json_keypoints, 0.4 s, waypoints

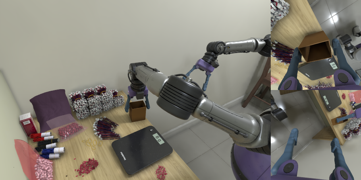R 441 147 152, -15 65 -74, 73 58 36, 100. L 500 451 71, 0 0 -100, -28 -96 0, 93. Camera -54 796 649, 70 -41 -59, -50 -87 2
{"right": {"points": [459.5, 68.6, 240.4, 397.7, 112.4, 129.7, 485.2, 181.9, 173.4]}, "left": {"points": [500.3, 451.1, 191.1, 483.9, 396.8, 71.2, 515.7, 505.2, 71.0]}}

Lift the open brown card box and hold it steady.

{"right": {"points": [459.5, 68.5, 240.0, 397.6, 112.4, 129.3, 485.2, 181.9, 172.9]}, "left": {"points": [499.2, 451.7, 190.9, 485.6, 403.1, 71.1, 513.7, 499.1, 70.7]}}
